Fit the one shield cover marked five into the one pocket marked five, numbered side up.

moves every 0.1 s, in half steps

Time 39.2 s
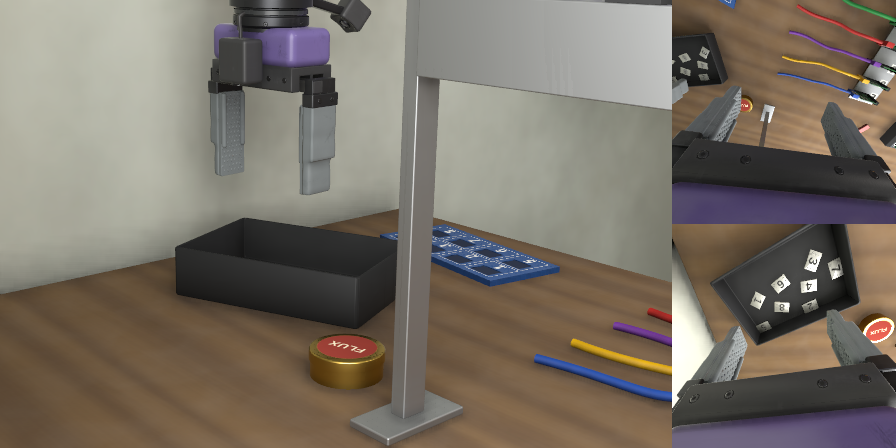C515 R487548457500600500575500434094e527454520 L550509428500600500575500434094e629435448

hold
R502502501
R502508505502498496500e503504495
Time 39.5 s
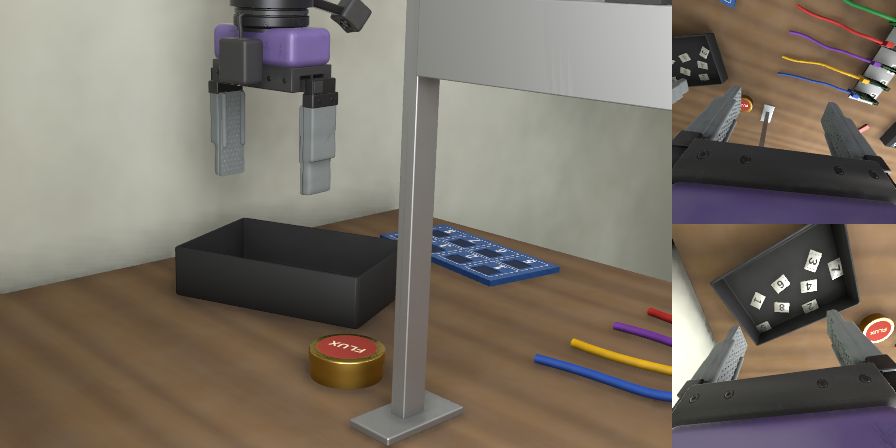C515 R487548457500600500575500434094e527454520 L550509428500600500575500434094e629435448

R504522511502494492500e505510485 L500500500
R505534516503488486500e512516475
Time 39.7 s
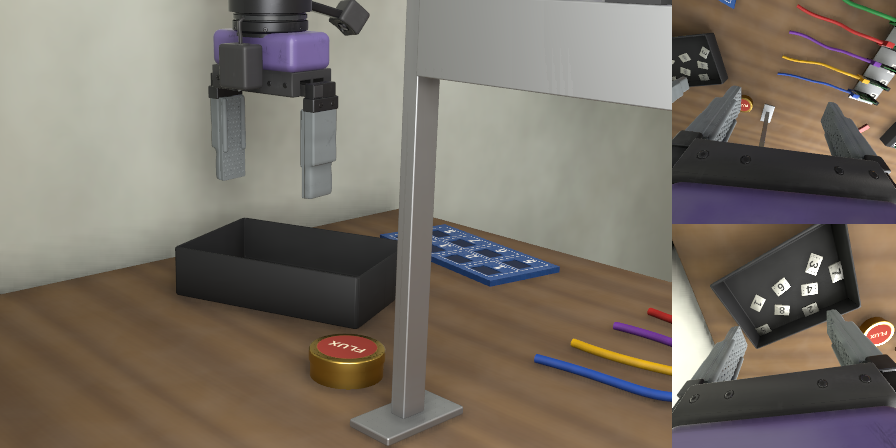C515 R487550458502600501576499435094e527455519 L550509428500600500575500434094e629436448

R505542518502482483500e517524466
R502544514498478481500e522528460
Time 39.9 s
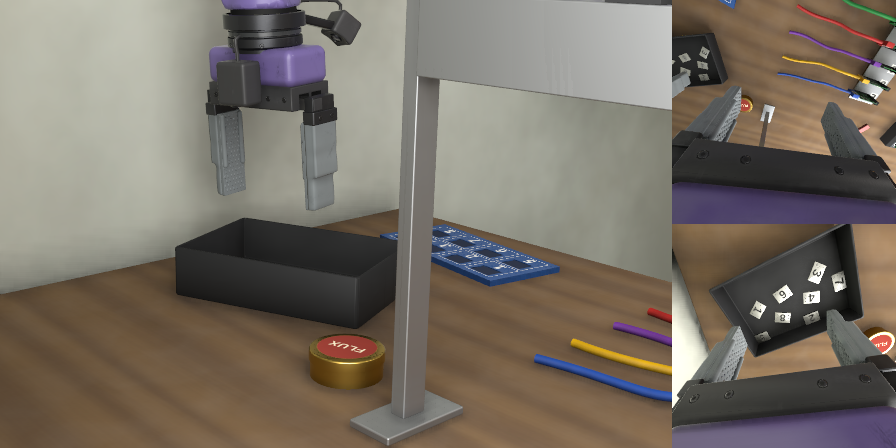C515 R488553459507600502579495439094e528456517 L550509428500600500575500434094e629435448

R498538504491476482500e526532457
R495530493486474487500e528532456
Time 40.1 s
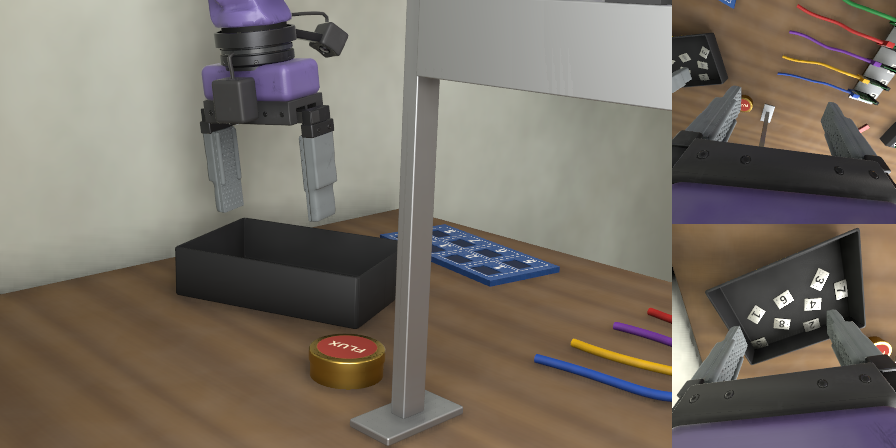C515 R488556460512599500583490444094e530459513 L549509428500600500575500434094e629435448

R493520483482474491500e527530460
R493512479482476496500e523524467
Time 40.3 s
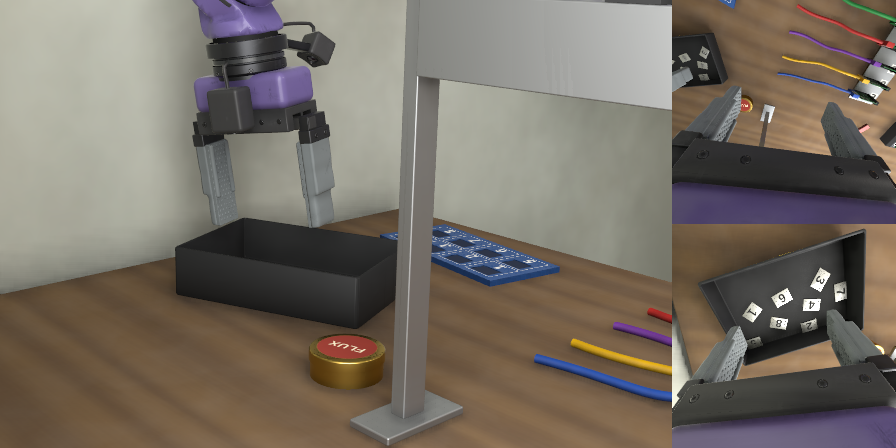C515 R487558458515599497586486451094e532461510 L549509428500600500575500434094e629436448

R494506481486482497500e518518478
R495502487
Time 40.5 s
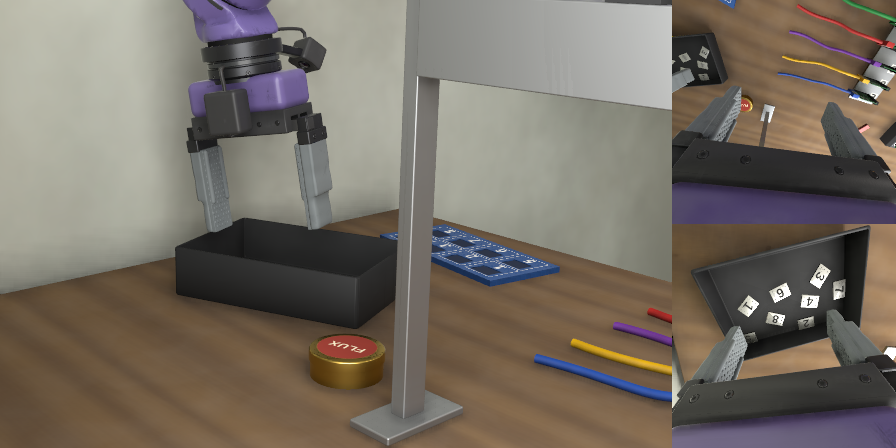C515 R487558457516599494588483456094e534463508 L550509428500600500575500434094e629435448

hold
R499500497497498501500
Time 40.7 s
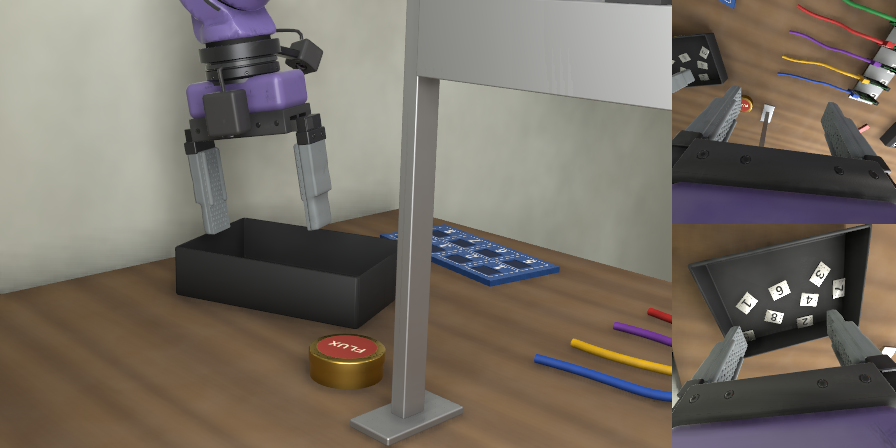C515 R486558456516598493589483457094e534464507 L550509428500600500575500434094e629435448

hold
hold
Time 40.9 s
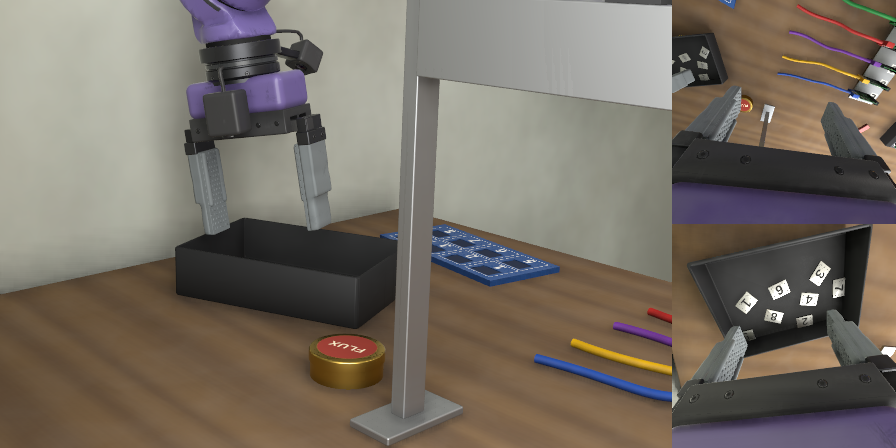C515 R486559456516598493589483457094e534464507 L550509428500600500575500434094e629435448

hold
R500500500500500500460
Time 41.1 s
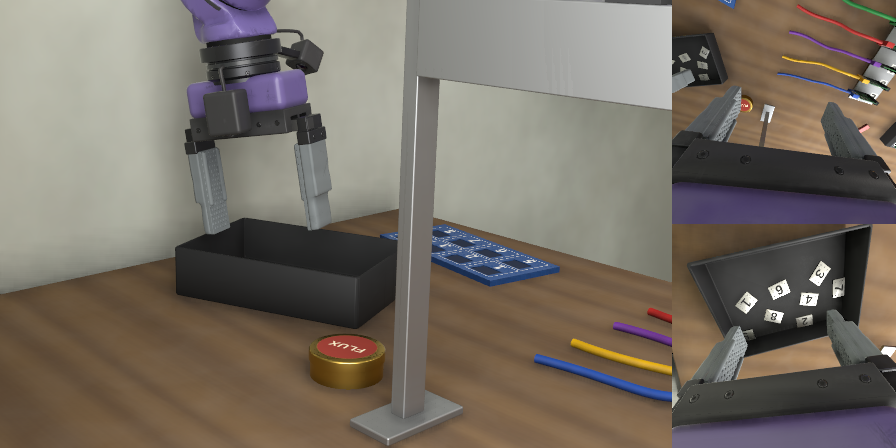C515 R486558456516598492589483457094e534463507 L550509428500600500575500434094e629435448

R500500500500500500460
R500500500500500500460
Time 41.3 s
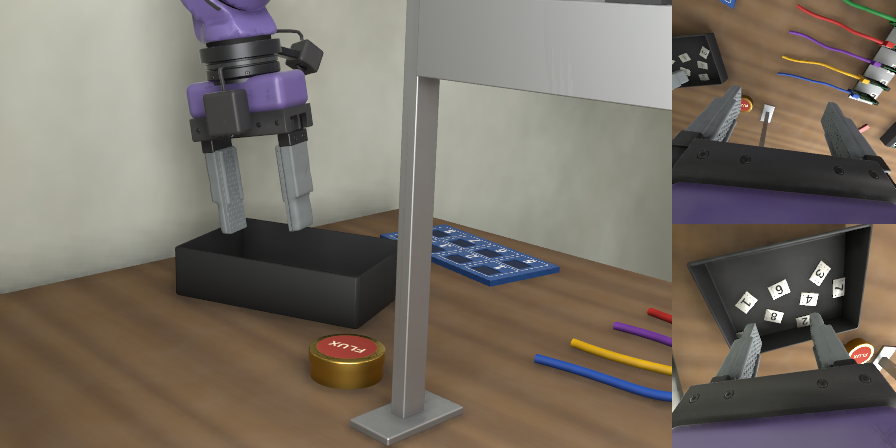C515 R486559456516598492589483457058e534463507 L550509428500600500575500434094e629435448

R500500500500500500460
R500498500500500500460
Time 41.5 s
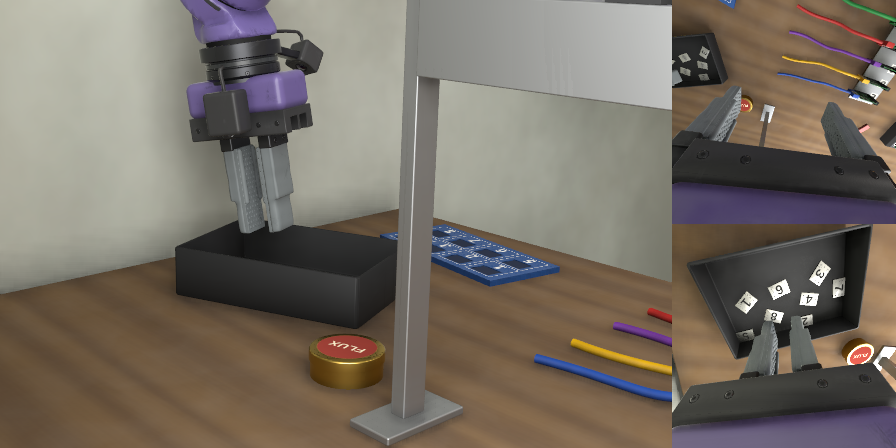C515 R486559456516598492589483457007e534463507 L550509428500600500575500434094e629435448

R500498500500500500481
hold
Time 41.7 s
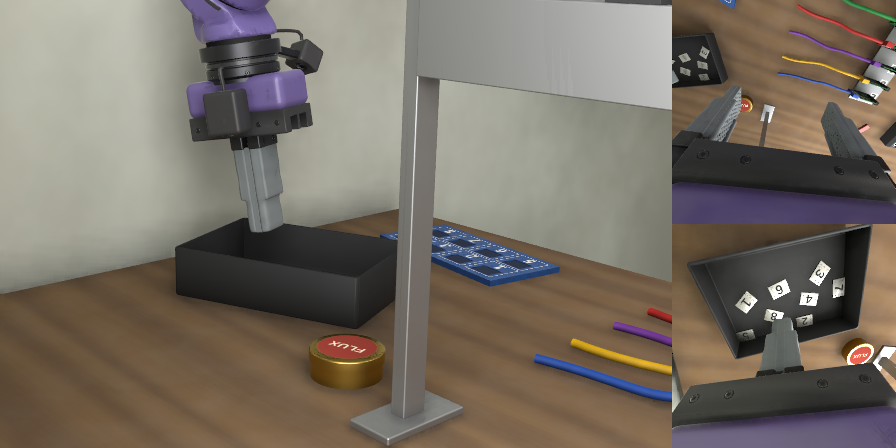C515 R486558456516598492589483457000e534463507 L550509428500600500575500434094e629435448

R500500500
hold
R501508498
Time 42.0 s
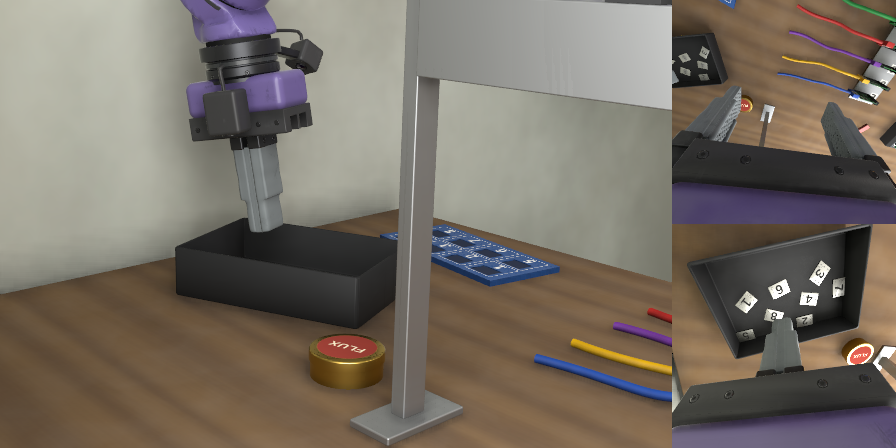C515 R486558456516598492589483457000e534463507 L550509428500600500575500434094e629435448

R500520496
R501540494
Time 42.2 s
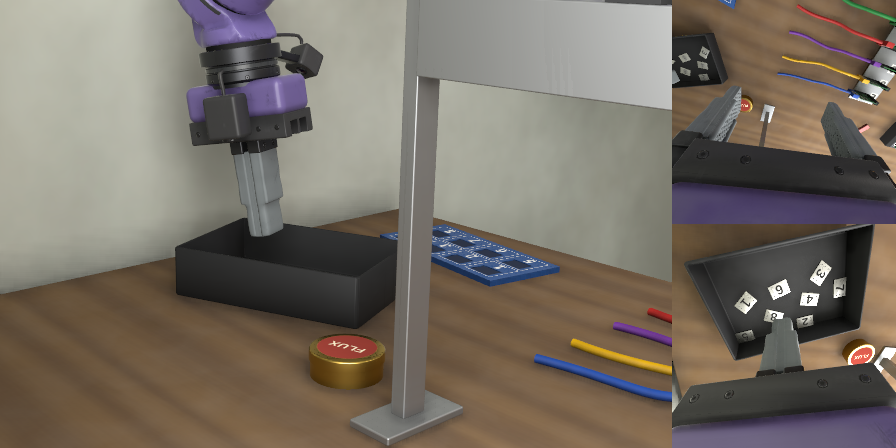C515 R486560456516598492589483457000e534464507 L550509428500600500575500434094e629435448

R500558491
R500564491
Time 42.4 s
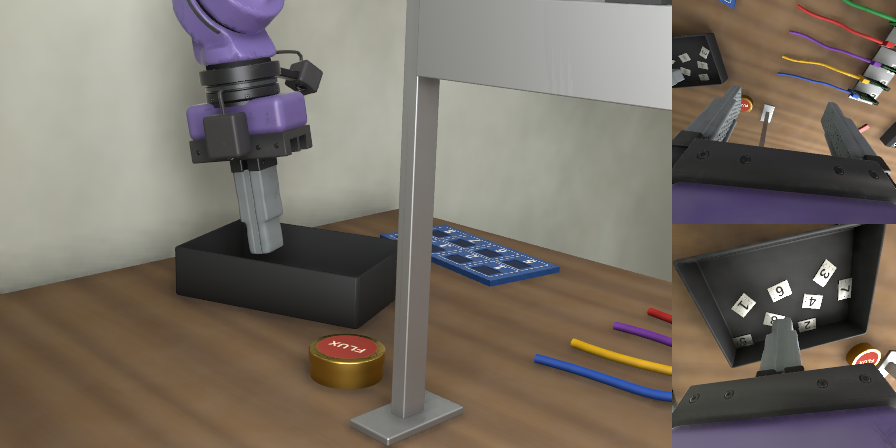C515 R486564455516598493589483458000e533467507 L550509428500600500575500434094e629435448

R499558493
R499544493
